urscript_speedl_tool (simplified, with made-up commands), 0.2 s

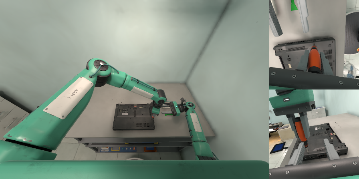R 226 640 391, -99 12 -1, -1 0 100, 50. L 153 637 352, 0 100 0, -30 0 -95, 26. Base. Head 0 46. Camera 760, 0 72 69, 100 0 0

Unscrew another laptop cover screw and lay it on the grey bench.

right: speedl(in_tool([0.000, 0.001, 0.002, 0.00, 0.00, 0.00]), a=5)
right: rq_move(139)
left: speedl(in_tool([0.003, 0.001, -0.005, -0.01, 0.00, -0.82]), a=5)
left: rq_move(255)
set_base([0.000, 0.000, 0.00])
set_head([0.00, 0.00])
